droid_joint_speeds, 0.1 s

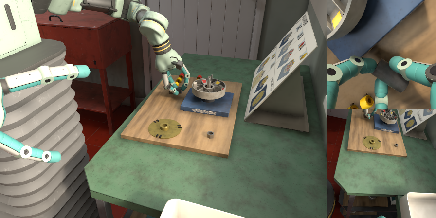R joints 35 57 -9 119 -92 89 -136, 422 -198 1115, 19 88 -45, 94 -29 -18, 142, tips 0 -82 147, 71 41 147, -71 41 147. L joints 49 65 -61 122 -158 102 -81, 451 360 871, 31 10 -94, -18 -97 -17, 21, tips 0 20 146, 13 -8 145, -17 -10 146. Torso joints 383. Base. Camera 719 -473 1323, -31 79 -52, 94 35 -3

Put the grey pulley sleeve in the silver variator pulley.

[0.00, 0.00, 0.00, 0.00, 0.00, 0.00, 0.00, 0.00, 0.000, 0.000, 0.000, 0.000, 0.000, 0.000, 0.000, 0.000, 0.000, 0.11, -0.01, -0.12, 0.00, 0.62, -0.55, -1.36, 0.96, 0.000, 0.000, 0.000, -0.008, 0.008, -0.011, 0.022, 0.015, -0.021, 0.000, 0.000, 0.000, 0.00]
